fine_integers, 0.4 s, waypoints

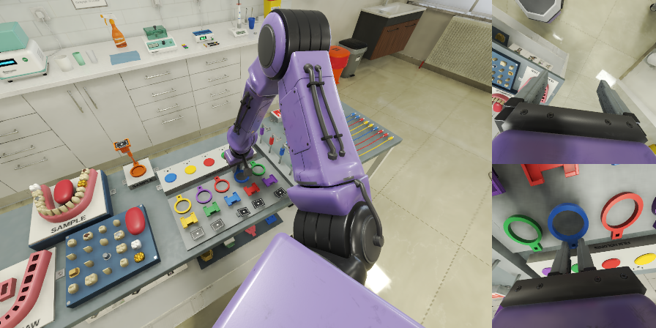R 450 -462 32, 24 -11 -96, 39 92 0, 17. L 380 447 343, 0 0 -100, 0 100 0, 94. Base. Head -53 48. Camera 98 -63 650, 40 -53 -75, -80 -61 0
44985,-46164,3154,5662,28216,-809,1717,38021,44716,34269,-7,-31410,-12,9400,0,0,0,-9197,8453

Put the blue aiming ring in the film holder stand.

51293,-41022,6354,5658,28225,-817,1287,37979,44770,34261,-11,-31416,-6,9400,-8,0,5,-9193,8454
